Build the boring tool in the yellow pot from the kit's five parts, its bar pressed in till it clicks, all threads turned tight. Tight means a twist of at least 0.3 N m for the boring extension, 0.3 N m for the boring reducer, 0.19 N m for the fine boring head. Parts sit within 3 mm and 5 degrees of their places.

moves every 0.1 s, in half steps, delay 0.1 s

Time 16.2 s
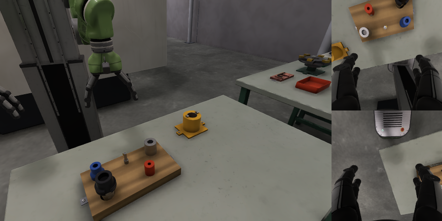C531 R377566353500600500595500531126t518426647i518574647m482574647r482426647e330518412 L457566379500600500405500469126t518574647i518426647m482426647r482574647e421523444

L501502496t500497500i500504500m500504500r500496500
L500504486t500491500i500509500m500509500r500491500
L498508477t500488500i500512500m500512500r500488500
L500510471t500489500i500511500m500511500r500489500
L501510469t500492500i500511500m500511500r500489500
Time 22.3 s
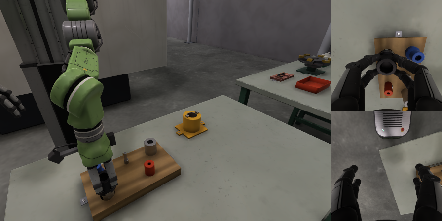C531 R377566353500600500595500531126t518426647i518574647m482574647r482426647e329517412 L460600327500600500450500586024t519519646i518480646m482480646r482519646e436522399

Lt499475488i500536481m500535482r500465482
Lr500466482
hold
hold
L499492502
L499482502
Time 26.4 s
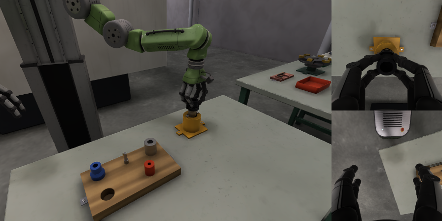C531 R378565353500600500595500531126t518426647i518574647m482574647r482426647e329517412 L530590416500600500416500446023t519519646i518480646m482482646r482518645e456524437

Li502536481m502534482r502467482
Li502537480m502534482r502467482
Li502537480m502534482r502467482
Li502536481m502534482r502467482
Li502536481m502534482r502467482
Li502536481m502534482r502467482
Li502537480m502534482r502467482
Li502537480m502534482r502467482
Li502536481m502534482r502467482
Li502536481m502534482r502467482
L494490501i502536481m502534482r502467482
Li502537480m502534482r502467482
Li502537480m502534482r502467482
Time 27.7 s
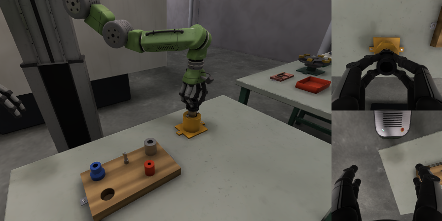C531 R378565354500600500595500531126t518426647i518574647m482574647r482426647e329517412 L530590416500600500416500446023t519519646i518480646m482482646r482518645e455524437

Li502536481m502534483r502467483e506508499
Li502536481m502534483r502467483
L499494502i502536481m503534483r503467483
L499500502i502537480m503534482r503467482
L496508502i503537480m503534482r503467482
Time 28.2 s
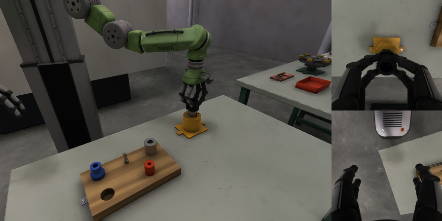C531 R378565354500600500595500531126t518426647i518574647m482574647r482426647e329517412 L530591416500600500416500446023t519519646i518480646m482482646r482518645e455525437

L496512502i503536481m503534482r503467483
L498512503i503536481m503534482r503467483
L497512501i503536481m503534482r503467483
L497510501i503537481m503534482r503467483
L497506501i503537480m503534482r503467482
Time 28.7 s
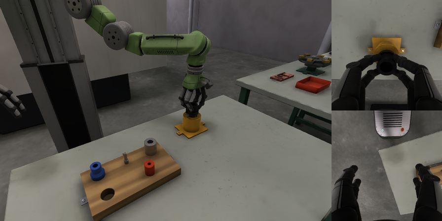C531 R378565354500600500595500531126t518426647i518574647m482574647r482426647e329517412 L530596416500600500416500446023t519519646i518480646m482482646r482518646e455526437

L496502502i503537480m503534482r503467482
L496500502i503537480m503534482r503467482
L497500501i503536481m503534482r503467483
L497500501i503536481m503534482r503467483
L497498501i503537481m503534482r503467483
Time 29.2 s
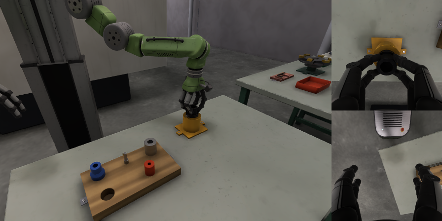C531 R378565354500600500595500531126t518426647i518574647m482574647r482426647e329517412 L530598416500600500416500446023t519519646i518480646m482482646r482518645e456526437

Li503537480m503534482r503467482
Li503537480m503534482r503467482
Li503536481m503534482r503467483
Li503536481m503534482r503467483
L496502502t499487495i502520492m502518493r502482493
L496498502t500501500i500501500m500501500r500499500
Li500499500m500499500r500501500
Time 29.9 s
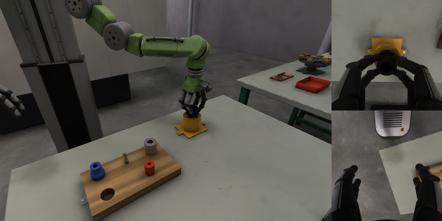C531 R377565354500600500595500531126t518426647i518574647m482574647r482426647e329517412 L530598416500600500416500446025t519520646i518479646m482481646r482519646e456526436

Lt500501500i500499500m500499500r500501500
L497496501t500501500i500499500m500499500r500501500
Lt500502500i500498500m500498500r500501500
L497494501t500508500i500493500m500492500r500508500
Lt499509500i500492500m500491500r500510500
Lt499505500i500494500m500493500r500508500
Li500498500m500497500r500503500
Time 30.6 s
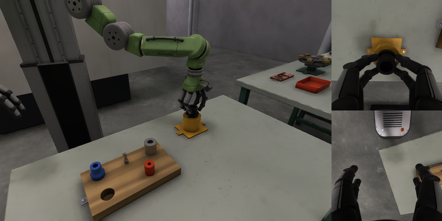C531 R377565354500600500595500531126t518426647i518574647m482574647r482426647e330517412 L530598416500600500416500446042t519529646i518471646m482472646r482528646e456526436

L499498502
Lm500501500
hold
L499500502
hold
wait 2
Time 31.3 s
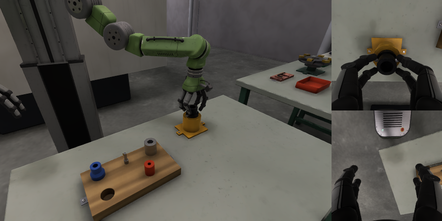C531 R377565354500600500595500531126t518426647i518574647m482574647r482426647e330517412 L530598416500600500416500446043t518529646i518470646m482471646r482530646e456526436

L497490501t500503500i500498500m500497500r500502500
L497480501
L497466501
Re500498500 L494454498m500499500e496500499
L483454486500496500500
L468462469500494500500
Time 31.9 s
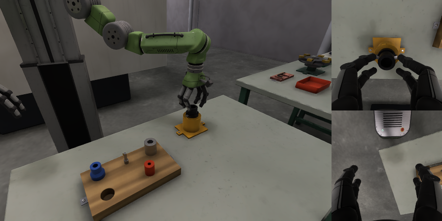C531 R377566354500600500595500531126t518426647i518574647m482574647r482426647e329517412 L530591416500600500416500446048t518532646i518468646m482468646r482531646e454526436

L451482450500492500500
L438500439502490501500
L427512426499488502500
L422514419499486502500
L421516418499486502500
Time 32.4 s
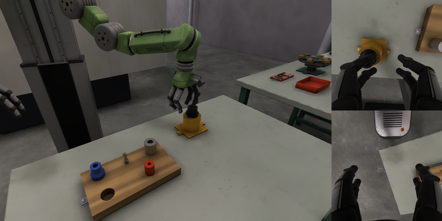C531 R377566354500600500595500531126t518426647i518574647m482574647r482426647e330517412 L517589403500600500420500440048t518532646i518468646m482468646r482531646e447527434

L419516416500486500500
L419518419498488499500
L421518420497488501500
L430518429499490502500
L442518439499494502500
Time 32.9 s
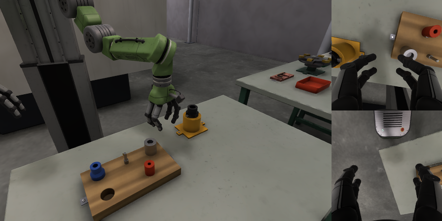C531 R377565354500600500595500531126t518426647i518574647m482574647r482426647e330517412 L495594379501600500429501430048t518532646i518468646m482468646r482531646e437528430

L457516457
L470512473
L483506486
L490504493
hold
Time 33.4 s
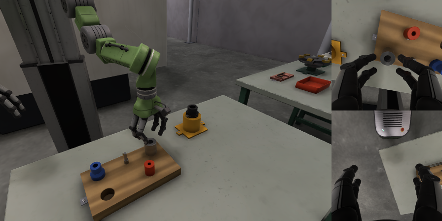C531 R377565353500600500595500531126t518426647i518574647m482574647r482426647e329517412 L487597370500600500430500429048t518532646i518468646m482468646r482531646e436528428

hold
hold
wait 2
L500504500t500496500i500505500m500505500r500496500
L502514501
L502528501r500496500
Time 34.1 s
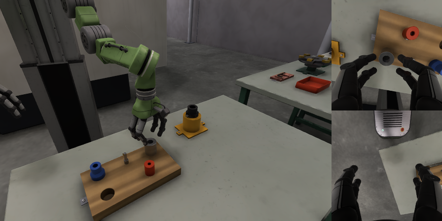C531 R377565354500600500595500531126t518426647i518574647m482574647r482426647e329517412 L487598370500600500430500429047t518531646i518469646m482469646r482531646e436528428

L501538503t500496500i500505500m500505500r500496500
L499538502i500505500m500505500r500496500
L497532501t500496500r500496500
L497520501t500496500i500505500m500505500r500496500
L499510502i500504500m500505500r500496500
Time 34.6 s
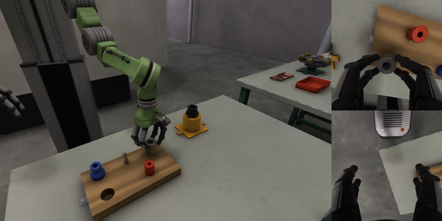C531 R377565353500600500595500531126t518426647i518574647m482574647r482426647e329517412 L487607370500600500430500429032t518525646i518477646m482477646r482524646e437530427

Lt500496500i500499500r500496500
Li500499500m500499500r500499500
Lt500496499i500508498m500507498r500492498
Lt500490496i500518494m500517493r500484494
L499500502t500485495i500525491m500525490r500477491
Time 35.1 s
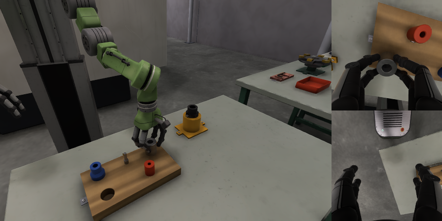C531 R377566353500600500595500531126t518426647i518574647m482574647r482426647e329517412 L487608370500600500430500429026t518521646i518479646m482480646r482521646e437530427

Li500522491
Lt500486495m500521492
hold
hold
L497492501
L499482502
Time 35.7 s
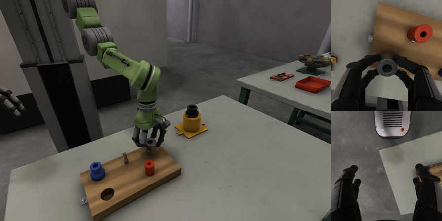C531 R377566354500600500595500531126t518426647i518574647m482574647r482426647e329517412 L487608370500600500430500429024t519520646i518480646m482482646r482520646e437530427

L500466500
L502452501500498500500
L508442510500492500500
L517434521500486500500
L528436533500476500500
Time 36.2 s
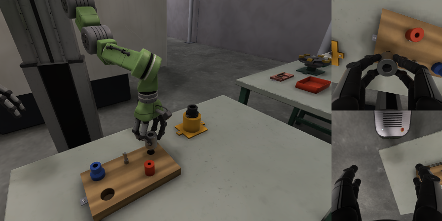C531 R377565353500600500595500531126t518426647i518574647m482574647r482426647e329517412 L489597372500600500434500425024t519520646i518480646m482482646r482520646e437528429

L537446542500470500500
L542456548500464500500
L546460550501460498500
L545464552501458498500
L546468553500460500500
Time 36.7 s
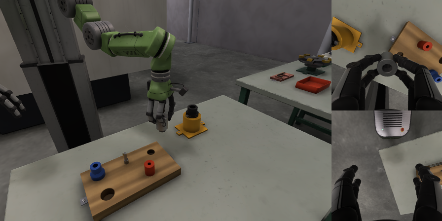C531 R378565354500600500595500531126t518426647i518574647m482574647r482426647e329517412 L499587382500600500457500410024t519520646i518480646m482482646r482520646e438525431

L545472555500460500500
L546472553500460500500
L546474553503460499500
L548474554501458498500
L548476554501458498500
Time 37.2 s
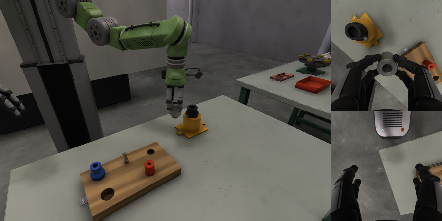C531 R378565354500600500595500531126t518426647i518574647m482574647r482426647e329517412 L513581397500600500496500400024t519520646i518480646m482482646r482520646e445521433

L547478556500460500500
L548478554500464500500
L547482556501466498500
L543486551501472498500
L536492543501480498500
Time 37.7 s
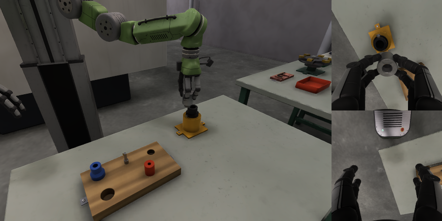C531 R378565354500600500595500531126t518426647i518574647m482574647r482426647e329517412 L526578411499600500528500404024t519520646i518480646m482482646r482520646e452517436

L528498533
L518506524
L508506513
L499502504
L497496501
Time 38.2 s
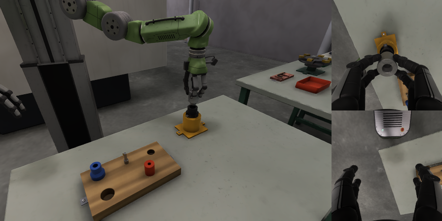C531 R378565354500600500595500531126t518426647i518574647m482574647r482426647e329517412 L531580416500600500531500405024t519520646i518480646m482482646r482520646e456517437

hold
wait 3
L496494502500498500500
hold
hold
L497494501i501521492m501520492r501479492
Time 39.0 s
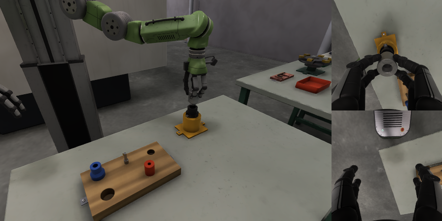C531 R377565354500600500595500531126t518426647i518574647m482574647r482426647e329517412 L530580416500600500532500405024t519520646i518480646m482482646r482520646e456517437

Li501521492m501520492r501479492
Li501521492m501520492r501479492
L497500501i501521492m501520492r501479492
L497506501i501521492m501520492r501479492
L497510501i501521492m501520492r501479492
L497508501i501521492m501520492r501479492
L497506501i502521492m502520492r502479492
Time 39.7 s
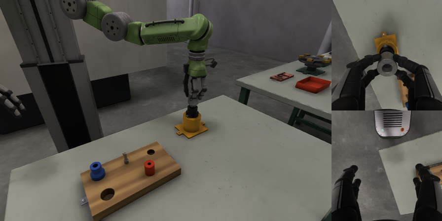C531 R378565354500600500595500531126t518426647i518574647m482574647r482426647e329517412 L530583416500600500532500405024t519520646i518480646m482482646r482520646e456518436

L497506501i502521492m502520492r502479492
L497504501i502521492m502520492r502479492
L497504501t499486494i502521491m502520492r502479492
L498502503i502521491m502520492r502479492
L496502502i502521491m502520492r502479491
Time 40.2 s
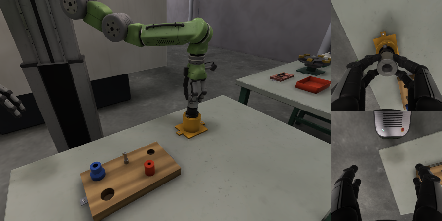C531 R377565354500600500595500531126t518426647i518574647m482574647r482426647e329517412 L530585416500600501532501405024t519519645i518480646m482481646r482519645e456519436

Lt500488495i500522491m500521491r500480492
L498496499
hold
hold
L497494501498504499500
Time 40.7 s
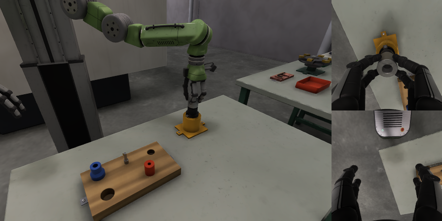C531 R377566354500600500595500531126t518426647i518574647m482574647r482426647e329517412 L530586416500600501532501405022t520520645i518481646m482483645r482519646e456519436

L499494502498524499500
L499494502500548500500
L499494502500578500500
L499494502500600500500
L499494502500612500500
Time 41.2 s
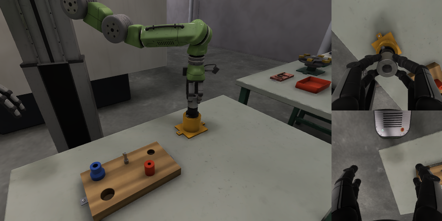C531 R377565354500600500595500531126t518426647i518574647m482574647r482426647e329517412 L530586416500600500482500402022t520520645i518481645m482483645r482519646e456520436

L497494501500616500500
L497494501500616500500
L497494501499616502500
L497494501499616502500i500520492m500519492
L497494501500614500500
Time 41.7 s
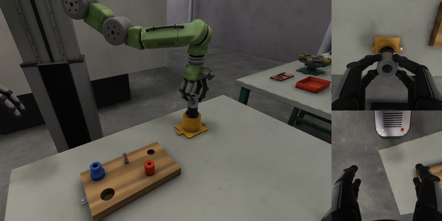C531 R378565354500600500595500531126t518426647i518574647m482574647r482426647e329517412 L531586416500600500407500464022t520520645i518481645m482483645r482519646e456522436

L497494501500614500500
L497494501500616500500
L497492501500616500500
L496492502500614500500
L496494502500616500500
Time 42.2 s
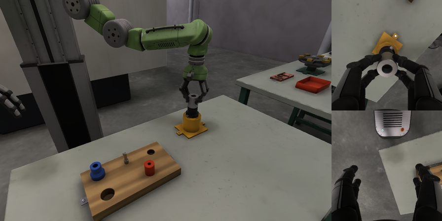C531 R378565354500600500595500531126t518426647i518574647m482574647r482426647e329517412 L531586416500600500420500560022t520520645i518481646m482483645r482519646e456524436

L497492501500614500500
L496492502500616500500
L496492502500616500500
L496492502500616500500r501479491
L496492502500616500500
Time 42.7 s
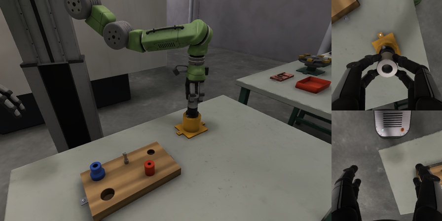C531 R378565353500600500595500531126t518426647i518574647m482574647r482426647e329517412 L530586416500600500509500600022t520519645i518481646m482483645r482519646e456526436

L496492502501614498500
L498492503501614498500
L498492503500614500500
L496492502500614500500
L496492502500616500500
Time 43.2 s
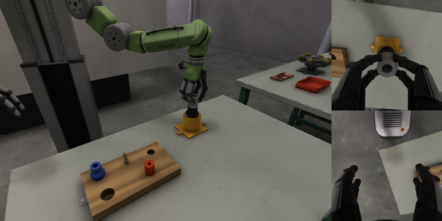C531 R377566353500600500595500531126t518426647i518574647m482574647r482426647e329517412 L530586416499600500589500545022t520519645i518481646m482483645r482519646e456527436

L497492501500616500500
L499492502498616499500
L499492502498616499500
L498492503498614499500
L499492502500608500500
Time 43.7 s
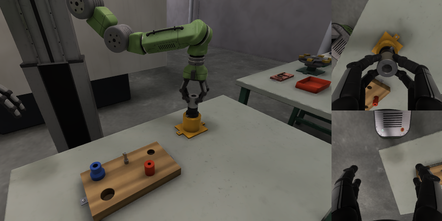C531 R377565354500600500595500531126t518426647i518574647m482574647r482426647e329517412 L530586416499600500590501456022t520519645i518481646m482483645r482519646e456528436

L499492502500570500500
L497492501498528499500
Li501519493m501519493r501479491
hold
L497494501501500498500t499491497i501515495m501514495r501484494
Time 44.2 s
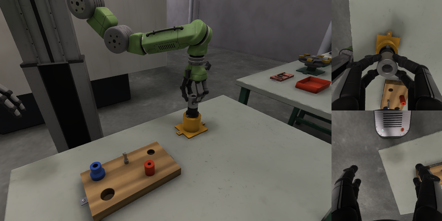C531 R378565354500600500595500531126t518426647i518574647m482574647r482426647e329517412 L530586416500600500565500424022t520519645i518481646m482483646r482519646e456529437

Lt500497499i500505498m500505498r500494498
L499494502t500501500i500499500m500500499r500501500
L499494502500498500500t500501500m500499500r500501500
L499494502500494500500t500502500i500499500m500498500r500502500
L499494502498476499500t500503500i500498500m500498500r500502500
